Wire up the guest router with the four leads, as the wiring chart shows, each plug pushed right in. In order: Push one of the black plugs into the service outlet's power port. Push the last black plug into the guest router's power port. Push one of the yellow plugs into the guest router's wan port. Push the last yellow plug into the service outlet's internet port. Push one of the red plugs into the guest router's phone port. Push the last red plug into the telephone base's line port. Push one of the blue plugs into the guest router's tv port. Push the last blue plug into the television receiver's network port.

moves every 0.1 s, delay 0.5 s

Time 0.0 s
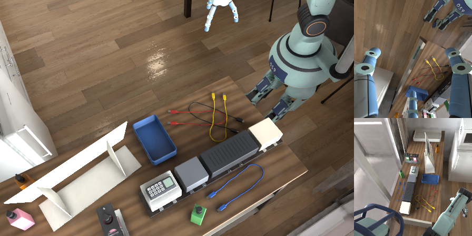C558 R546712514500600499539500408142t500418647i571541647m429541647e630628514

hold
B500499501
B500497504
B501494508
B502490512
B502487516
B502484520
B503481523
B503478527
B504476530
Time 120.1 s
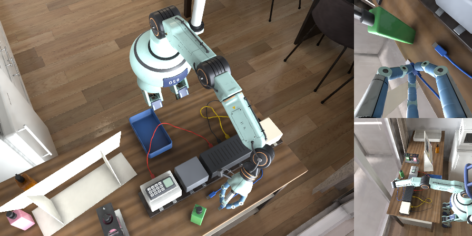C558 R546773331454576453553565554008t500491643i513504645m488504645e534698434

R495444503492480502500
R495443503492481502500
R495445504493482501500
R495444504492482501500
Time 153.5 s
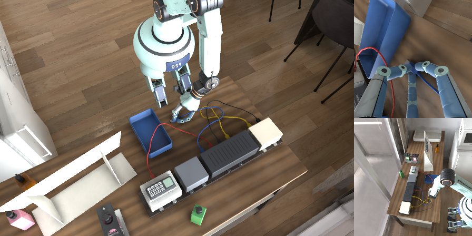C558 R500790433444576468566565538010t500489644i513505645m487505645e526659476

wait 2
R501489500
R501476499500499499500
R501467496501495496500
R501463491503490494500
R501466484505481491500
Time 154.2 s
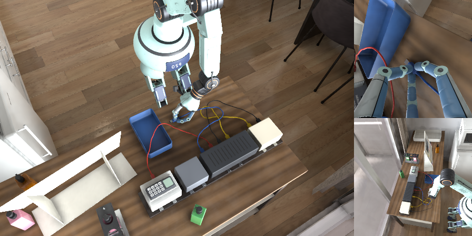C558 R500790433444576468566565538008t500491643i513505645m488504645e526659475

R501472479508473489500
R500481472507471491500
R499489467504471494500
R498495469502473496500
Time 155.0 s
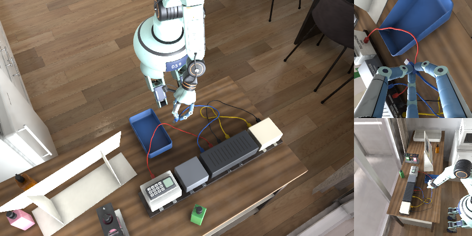C558 R502769419478588458548547574008t500491643i513505645m488504645e508640491

R498506468492470499500
R498511467489470501500
R498515467486468503500
R499516470487474503500
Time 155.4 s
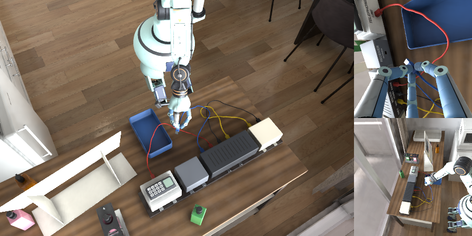C558 R502767407502587451515548586008t500491643i513504645m488504645e501642487

R500516476491485501500
R502516484495493500500
R503516491
R503512495
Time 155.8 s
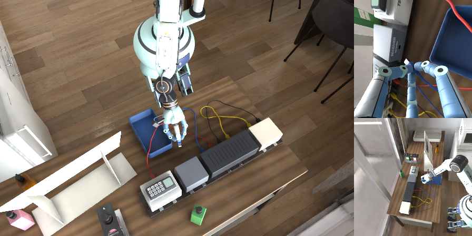C558 R502771394522581446480558579008t500491643i513504645m488504645e496647479

R501506498
hold
R500501500
hold
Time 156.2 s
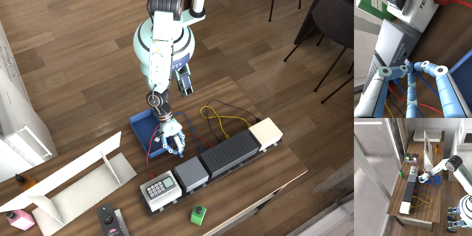C558 R502777385532576443464566566008t500491643i513504645m488504645e492657469

hold
hold
R500500498498499502500
R499500497498499504500
R500500498499500504500
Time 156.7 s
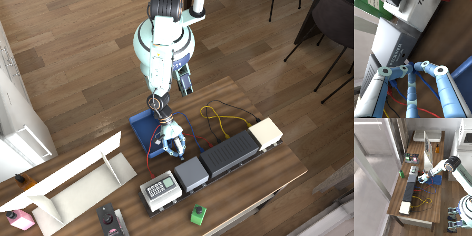C558 R502780384532575442464566566008t500491643i513504645m488504645e492660467

R500500499
hold
hold
hold
hold
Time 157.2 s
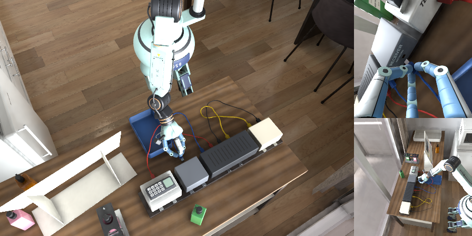C558 R502780383529575441461566565008t500491643i513504645m487504645e493660467

hold
R500500499
R501499496500499499500
R502499495
R502499495
R502499496
R502500497
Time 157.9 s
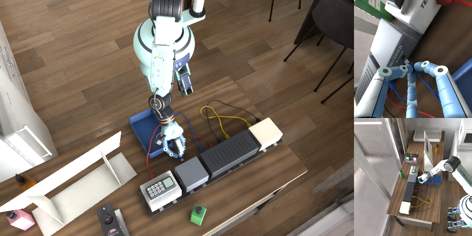C558 R502780383528576441461565565008t500491643i513504645m487504645e493660467

R502502498
R502502498
R502502498
R502502498
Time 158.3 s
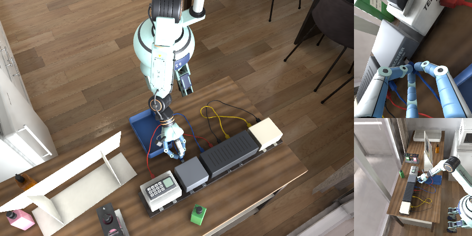C558 R503779381530575441460566564008t500491643i513504645m487504645e493661466

R502500497
R502499496
R502500496
R501501496
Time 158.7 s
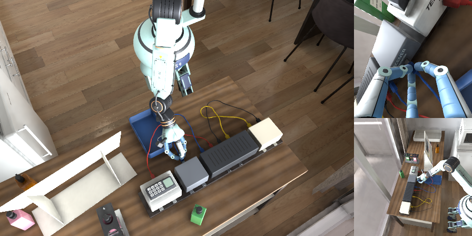C558 R504780380530575441461566564008t500491643i513504645m487504645e493662466

R500500500
hold
hold
hold
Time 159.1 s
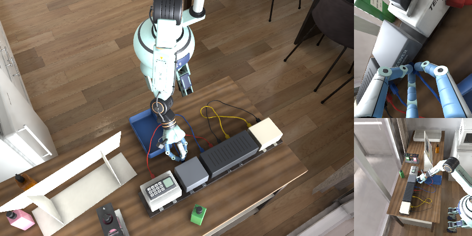C558 R505780379530575441460566564008t500491643i513505645m488504645e494662465

hold
hold
R500500499
R500501498
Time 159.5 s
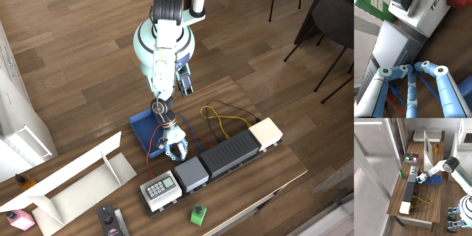C558 R505780379530575441460566564008t500491643i513505645m488504645e494662465

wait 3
Rt500503499i489496495m511497494
Rt500508496i482492490m518493489
Rt500508495i481492488m519492488
R501501497m519492488
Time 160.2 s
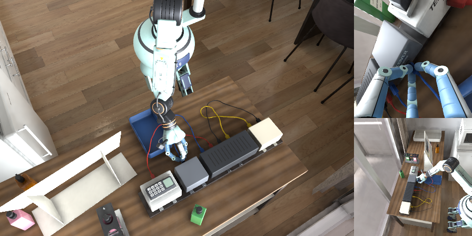C558 R505780379530575441461566564008t500491643i513505644m488504645e494663465

R502502496t500506497
R502502496i481493489m520492488
R502502496t500505498
R503502495m520492488
R503502494t500504498
R503502494i481492488
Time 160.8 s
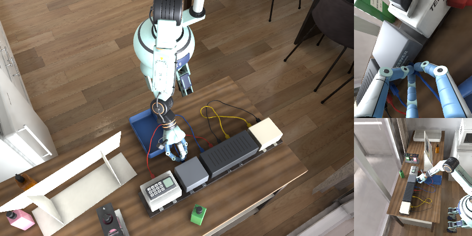C558 R505780378530575441461566564005t500494641i512504644m488503644e494663465

R503502494
R504502493
R504502493
hold
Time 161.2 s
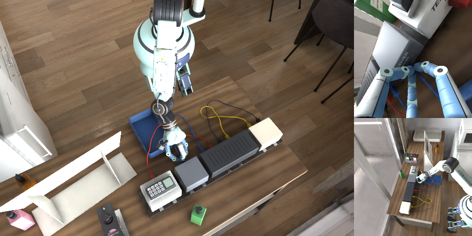C558 R505781378530575441461566564004t500495641i512505644m488504644e494663464

R502502495
Rt500502499i480492488m521491487
hold
R502502496i486494492m515494491
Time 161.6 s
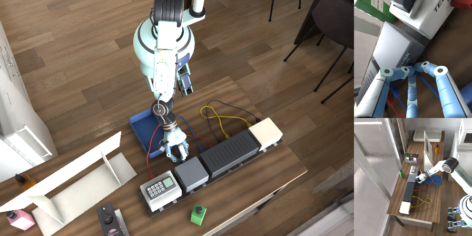C558 R506781377530575441461566564004t500495641i512505644m488504644e494664464

R501501498t500501500i496498498m505498498
R499500501t500499500i501501500m499501500
R497499505t500497500i503502500m497502500
R495495508t500499500i500501500m500501500
R495487509t500497500i501501500m499501500
R495477510t500486503i509506501m492506501
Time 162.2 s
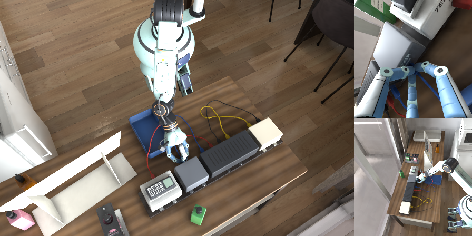C558 R506781377530575441461566564005t500495641i513505644m488505645e494664464

R492467515t500478504i513508501m487509501
R489460520t500480504i512508501m488509501
R487458524t500487503i507505501m492506501
R487460525501500500500
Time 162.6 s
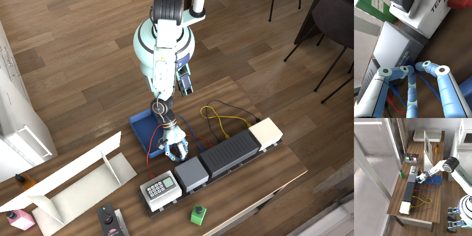C558 R504778379530575441461566564009t500493641i514507645m486506645e494660467

R487465523t500497501i502502501
R489471519
R492478514
R495485509
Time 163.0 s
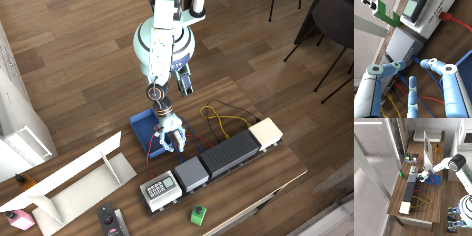C558 R500764386529575441461566564042t500472645i526514646m474514646e493651475

R497493505
hold
hold
hold
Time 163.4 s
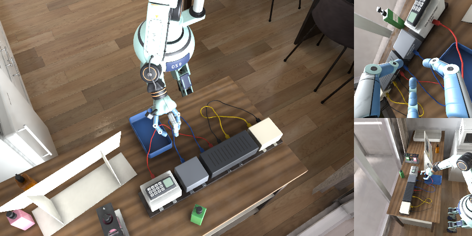C558 R495749395529575441461566564049t500468646i528516647m472516646e492640489

hold
hold
hold
hold
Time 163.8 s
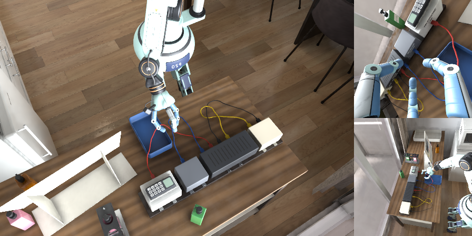C558 R494746397529575441461566565049t500468646i529516647m472516646e492637493

hold
hold
hold
hold
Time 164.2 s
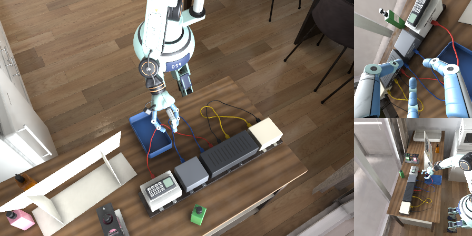C558 R494746397529575441461565565049t500468646i529516647m472516646e492637493

hold
hold
hold
hold
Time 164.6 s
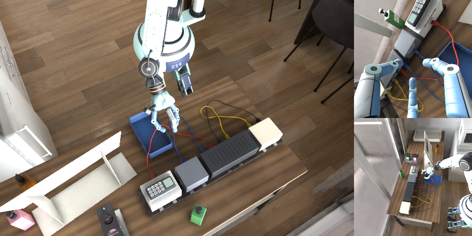C558 R494746397529575441461565565049t500468646i529516647m472516646e492637493

done
